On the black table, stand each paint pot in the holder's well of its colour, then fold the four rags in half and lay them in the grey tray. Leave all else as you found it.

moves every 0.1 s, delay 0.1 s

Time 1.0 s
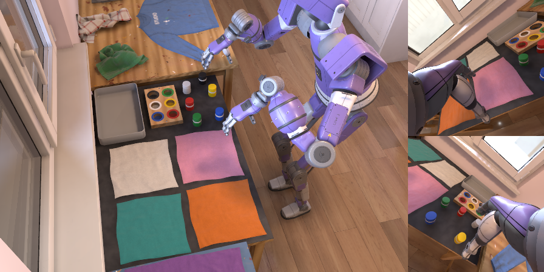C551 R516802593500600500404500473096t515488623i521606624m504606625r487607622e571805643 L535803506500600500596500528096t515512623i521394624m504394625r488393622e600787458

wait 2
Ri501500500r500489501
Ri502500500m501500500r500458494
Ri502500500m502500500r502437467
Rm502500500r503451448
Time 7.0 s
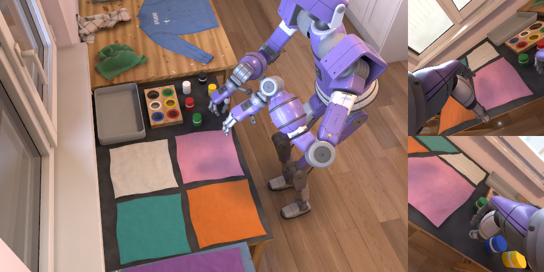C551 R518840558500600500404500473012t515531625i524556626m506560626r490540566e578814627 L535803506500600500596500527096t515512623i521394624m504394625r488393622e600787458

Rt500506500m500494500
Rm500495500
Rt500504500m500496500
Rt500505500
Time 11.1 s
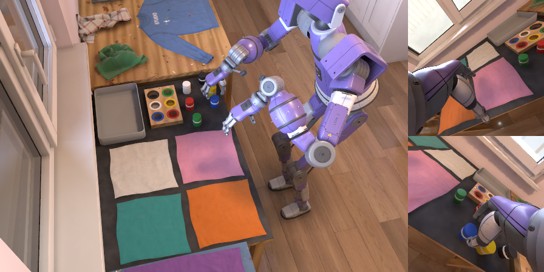C551 R513833578500600500404500473052t515513624i524580626m506580625r490540566e578808643 L535803506500600500596500527096t515512623i521394624m504394625r488393622e600787458

R500510500
R500512499
R500513500
R500511500e502500503
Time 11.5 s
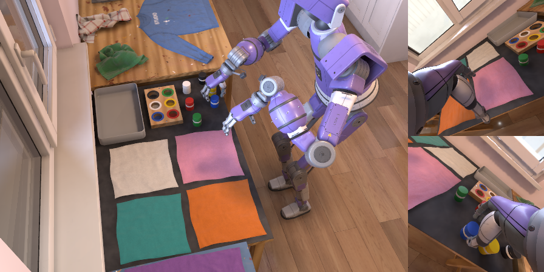C551 R513838578500600500404500473052t515513624i524580626m506580625r490540566e580809643 L535803506500600500596500527096t515512623i521394624m504394625r488393622e600787458

R500507500
R500504500
hold
hold
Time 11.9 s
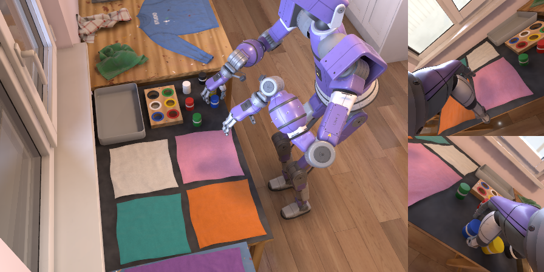C551 R513841578500600500404500473052t515513624i524580626m506580625r490540566e581809644 L535803506500600500596500527096t515512623i521394624m504394625r488393622e600787458

hold
Rt500505500i500495500m500495500
Rm500490500
Rt500505500i500495500m500496500
Rt500504500i500494500m500496500
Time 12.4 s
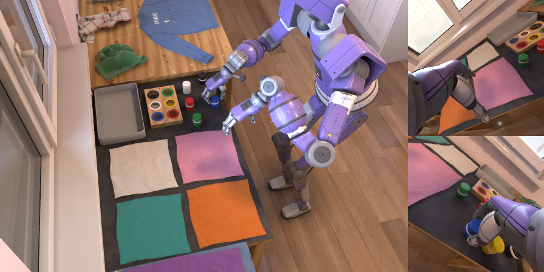C551 R513841578500600500404500473042t515517624i524576626m506573625r490540566e581809644 L535803506500600500596500527096t515512623i521394624m504394625r488393622e600787458

Rt500504500m500498500
Rt500504500
Ri500498500
Rt500507499i500495499m500497499r500500498
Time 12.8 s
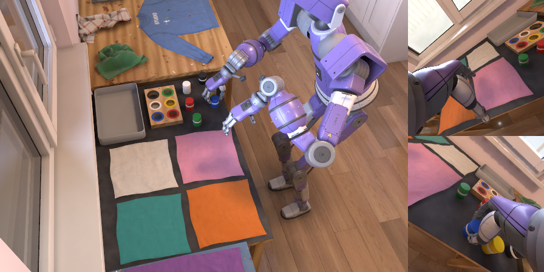C551 R513841578500600500404500473035t515521625i524571626m506571625r490540566e581809644 L535803506500600500596500527096t515512623i521394624m504394625r488393622e600787458

Rr500500497
Rt500507499i499495499m500495499r500500497
Rr500500497
Rt501506499m500497500r500500497
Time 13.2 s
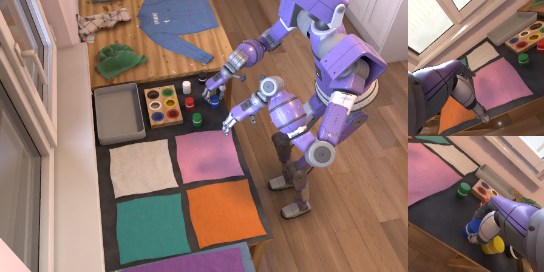C551 R513841578500600500404500473032t515522625i524569625m506570625r490540562e581809644 L535803506500600500596500527096t515512623i521394624m504394625r488393622e600787458

Rt501505499i500498500
R500498500t500503500m500499500r500501499
R500495500i500498500r500501500
R500489500t500502500r500500501
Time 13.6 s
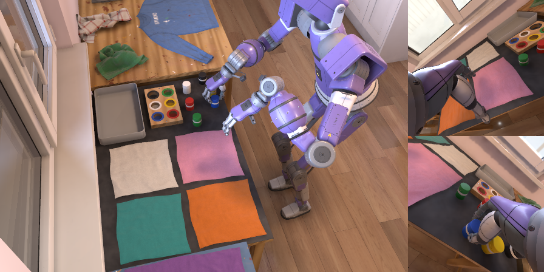C551 R513840578500600500404500473033t515521625i524569626m506570625r490541560e581809644 L535803506500600500596500527096t515512623i521394624m504394625r488393622e600787458

R500482500i500499499r500500502
R499474500t500502499r500500502
R499468500i500499500m500499500r500500502
R494466498
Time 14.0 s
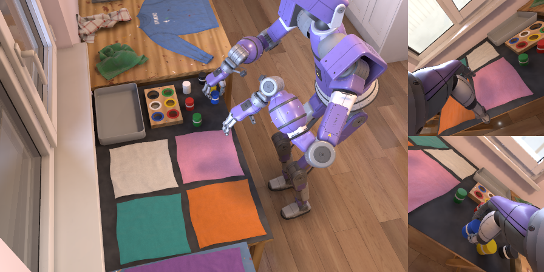C551 R513832578500600500404500473034t515521625i524569625m506570625r490541562e578808643 L535803506500600500596500527096t515512623i521394624m504394625r488393622e600787458

R485468495t500504499
R475476491m500498499
R467487488t501503500
R463495487t501502500
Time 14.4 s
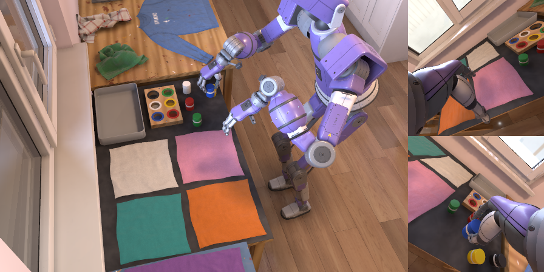C551 R506821575500600500404500473033t515522624i524570626m506570625r490541563e569806639 L535803506500600500596500528096t515512623i521394624m504394625r488393622e600787458

R462499487m500499499
R463500487t500502500m500499500
R462500486
R461500486t500503500
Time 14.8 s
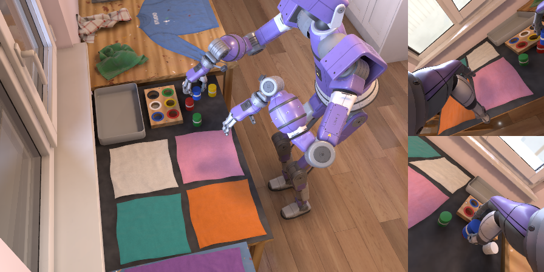C551 R488820569501600500404501473034t516521625i524569626m506570625r490541563e556803628 L535803506500600500596500527096t515512623i521394624m504394625r488393622e600787458

R462500487t500502500
R463500487
R462499487r500500501
R462500487
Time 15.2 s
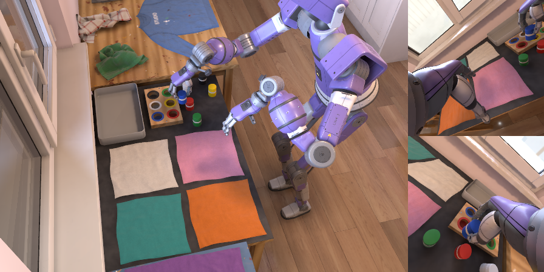C551 R472820564501600500404501473034t516521625i524569626m506570626r490541563e547798619 L535803506500600500596500528096t515512623i521394624m504394625r488393622e600787458

R462500487
R463500487
R462500487
R465507488
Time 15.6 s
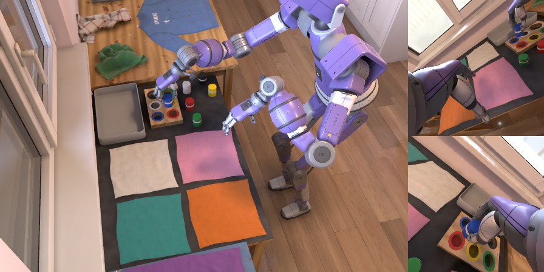C551 R459820559501600500404501473034t516521625i524569626m506570626r490541564e541792611 L535803506500600500596500528096t515512623i521394624m504394625r488393622e600787458

R471516490
R480523494
R490525497
R498522500r500499501
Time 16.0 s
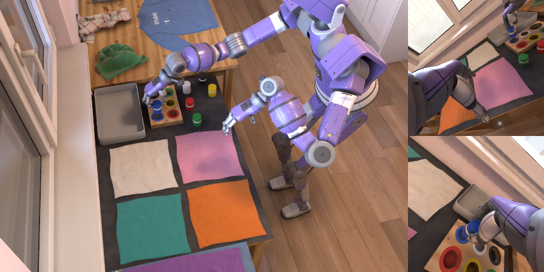C551 R448827556501600500404501473034t516521625i524569626m506570626r490541564e536784602 L534803506500600500596500527096t515512623i521394624m504394625r488393622e600787458

R501515500
R500508500
R500503500
hold
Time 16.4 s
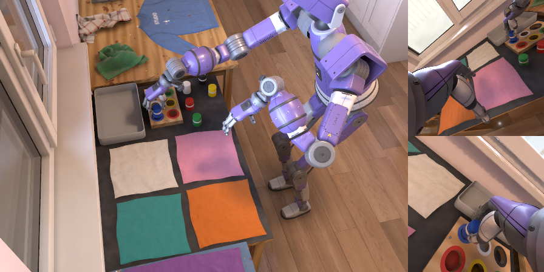C551 R448832556500600500404500473034t516521625i524569626m506570626r490540565e536785600 L535803506500600500596500527096t515512623i521394624m504394625r488393622e600787458

hold
hold
R500501500
R500502500
R500503500
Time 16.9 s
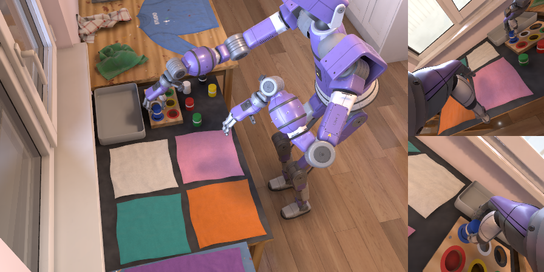C551 R448833556500600500404500473034t516521625i524569626m506570626r490540565e536785600 L535803506500600500596500527096t515512623i521394624m504394625r488393622e600787458

R500504500
R500505500
R500506500
R500505500
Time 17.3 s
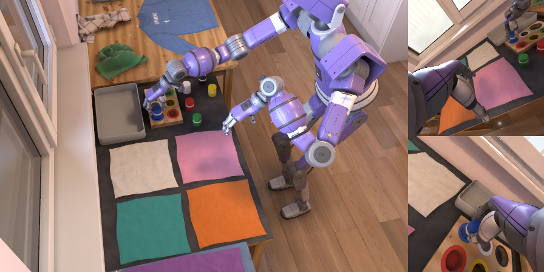C551 R448835556500600500404500473034t516521625i524569626m506570626r490540565e537785600 L535803506500600500596500527096t515512623i521394624m504394625r488393622e600787458

R500505500
R500505500
R500506500
R500506499
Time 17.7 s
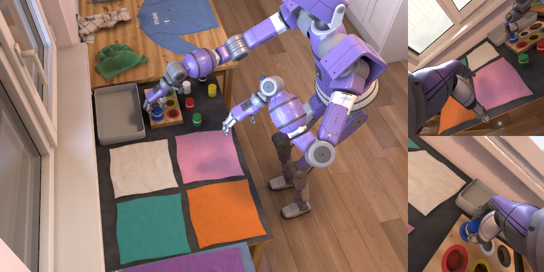C551 R448837556500600500404500473034t516521625i524569626m506570626r490540565e537785599 L535803506500600500596500527096t515512623i521394624m504394625r488393622e600787458

R500506500
R500505500
R500505500
R500505500
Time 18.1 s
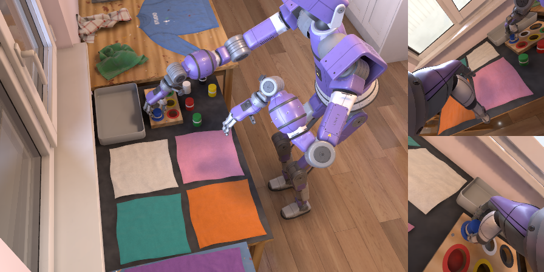C551 R448839556500600500404500473034t516521625i524569626m506570626r490540565e537785599 L535803506500600500596500527096t515512623i521394624m504394625r488393622e600787458

R500505500
R500498500t499501500
hold
hold
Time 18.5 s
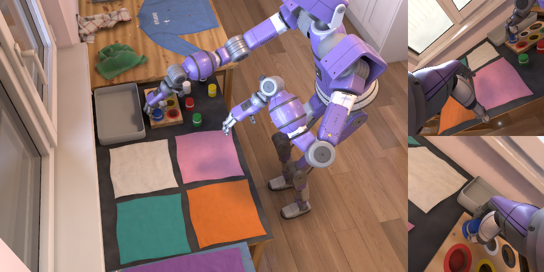C551 R448840556500600500404500473034t516521625i524569626m506570625r490540565e537785598 L535803506500600500596500527096t515512623i521394624m504394625r488393622e600787458

hold
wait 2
Rm500499500
Rt500501500i500500499m500499500
Rt500499500i500501500m500501500
